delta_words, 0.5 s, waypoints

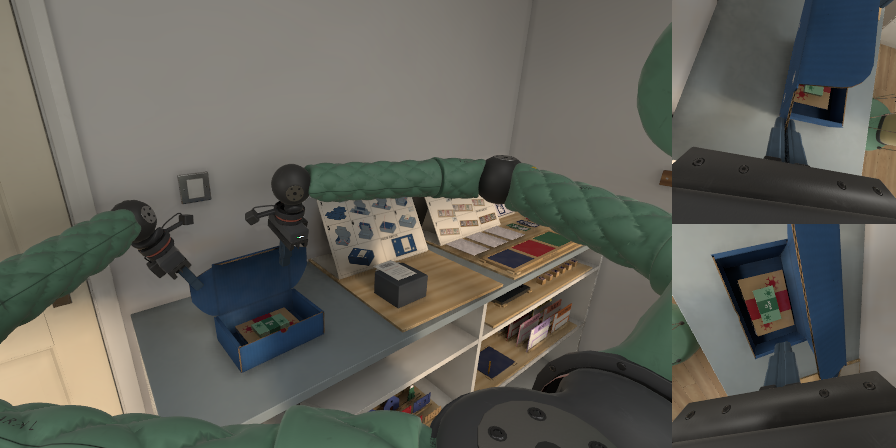R -130 389 807, -16 97 21, -57 -26 78, 0. L -335 427 762, 40 87 30, 61 0 -79, 2. Base. Camera 604, 0 34 94, 100 1 0

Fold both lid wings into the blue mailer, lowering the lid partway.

R right 71 up 20 away 94 tipnear 24 ccw 2 tipleft 13 open 40 L right 2 down 1 away 1 tipaway 0 close 2 B500500501
